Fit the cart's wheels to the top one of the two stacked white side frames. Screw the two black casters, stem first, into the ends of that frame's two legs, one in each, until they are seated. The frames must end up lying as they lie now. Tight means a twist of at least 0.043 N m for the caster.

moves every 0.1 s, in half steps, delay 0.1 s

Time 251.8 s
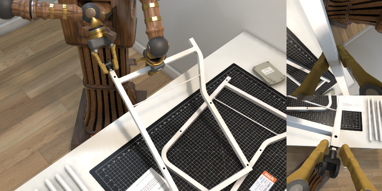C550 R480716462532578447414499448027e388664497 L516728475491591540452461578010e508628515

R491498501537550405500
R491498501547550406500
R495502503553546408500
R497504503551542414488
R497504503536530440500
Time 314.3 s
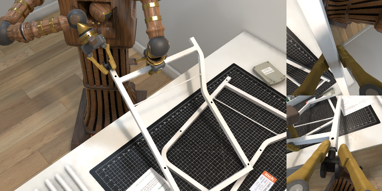C550 R479714461552568449415542470018e378692496 L517728476491591540452461579009e508629515

R502500507503500499500
R502500507509508484500
R502500507518514470500
R500502506524520459500
R500504506527522456500
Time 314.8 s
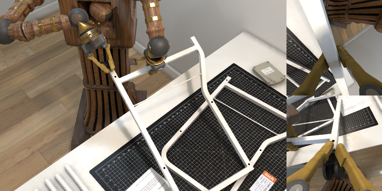C550 R479714461553568449415545472006e378693496 L517728476491591540452461578009e508629515

R502504507527522454500
R502504507527522454500
R504506508527522454500e485576520
R504504508527520456516
R505504510519514468500
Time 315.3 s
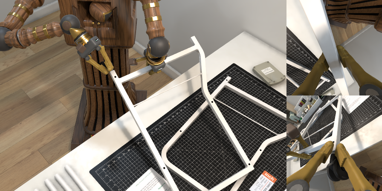C550 R478715460565558451433574497006e372705499 L517728476492591540452461578009e508629515

hold
hold
hold
hold
hold
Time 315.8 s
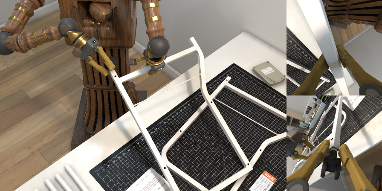C550 R479715461570553451443582507022e371711501 L517728476491591540452461578008e508629515

R503498505484486530500
R504498506466470560497
R506494506453458581497
R506496506453458581486e547406473
R504498506466470558500e539440483
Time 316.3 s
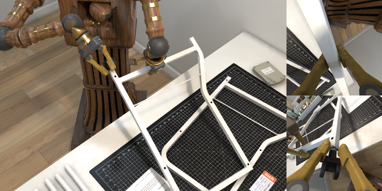C550 R479715461560563451423562486019e375700497 L517728476491591540452461578008e508629515

hold
hold
R501500504501502498500
R501502504509508484500
R501502504518516470500
